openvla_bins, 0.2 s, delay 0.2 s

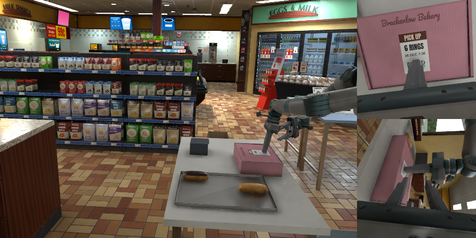R 595 89 1742, -78 28 -57, -19 -96 -21, 50. L 484 177 1663, -20 95 24, 7 -23 97, 0. Base. Camera 630, 2 -97 -23

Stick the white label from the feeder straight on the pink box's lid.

128 128 128 128 128 128 101 131 102 103 128 128 128 91 128 128 128
